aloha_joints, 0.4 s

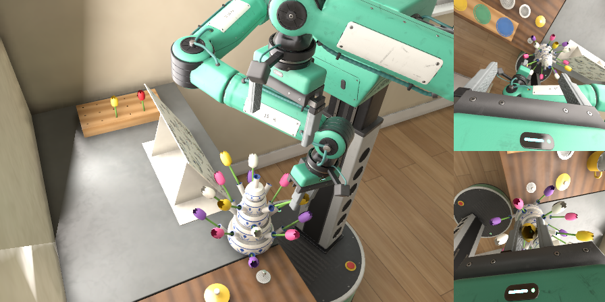R joints 84 -11 -99 94 75 -92 32, 417 182 1098, 18 -11 -98, 94 -26 21, 25. L joints 116 40 -89 100 -67 103 -117, 541 181 1419, 1 -1 -100, 0 -100 1, 110. Torso joints 834. Base. Camera 988 508 1862, -51 -52 -69, -73 69 2
[2.024, 0.697, -1.548, 1.752, -1.171, 1.800, -2.036, 1.00, 1.474, -0.191, -1.729, 1.647, 1.314, -1.598, 0.563, 0.23, 0.834, 0.000, 0.000, 0.000]

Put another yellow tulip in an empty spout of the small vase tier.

[2.024, 0.697, -1.548, 1.751, -1.171, 1.800, -2.036, 1.00, 1.448, -0.151, -1.757, 1.690, 1.272, -1.561, 0.573, 0.22, 0.834, 0.000, 0.000, 0.000]
